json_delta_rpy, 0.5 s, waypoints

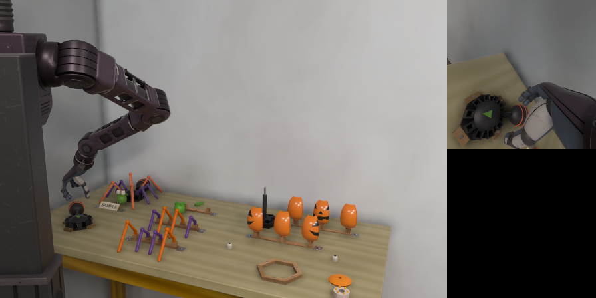R 427 -34 93, 12 -17 -98, 28 95 -14, 59, tips 13 4 104, 20 75 105, 6 75 106, -8 34 55, -18 33 50. Base. Camera -1007 -462 611, 97 -4 -24, -4 -100 0

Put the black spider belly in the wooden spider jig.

{"arm": {"position": {"x": -22.4, "y": -14.7, "z": -33.9}, "rotation": {"roll": 10.4, "pitch": 7.0, "yaw": -23.6}, "thumb": {"thumb_x": -0.6, "thumb_y": -0.9, "thumb_z": 0.4}, "index": {"index_x": -0.7, "index_y": 0.7, "index_z": -0.1}, "middle": {"middle_x": -0.1, "middle_y": 0.3, "middle_z": -0.4}, "ring": {"ring_x": 0.0, "ring_y": 0.1, "ring_z": 0.1}, "little": {"little_x": 0.5, "little_y": 0.1, "little_z": -0.4}}}
